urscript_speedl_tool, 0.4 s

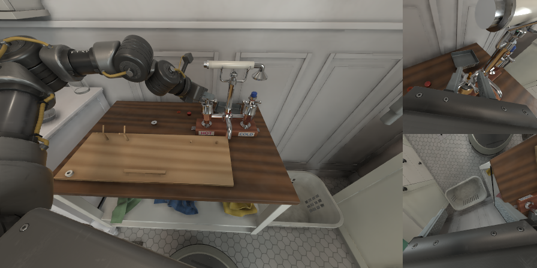R 462 187 225, 0 100 0, -96 0 28, 110. L 22 274 505, 63 53 57, 67 0 -74, 36. Base. Head 16 44. Camera 459, 0 70 72, 100 0 0

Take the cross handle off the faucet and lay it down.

speedl(in_tool([0.000, 0.000, 0.000, 0.00, 0.00, 0.00]), a=5) # right
rq_move(0) # right
speedl(in_tool([-0.022, 0.000, 0.014, 0.00, 0.00, 0.00]), a=5) # left
rq_move(173) # left
set_base([0.000, 0.000, 0.000])
set_head([0.00, 0.00])
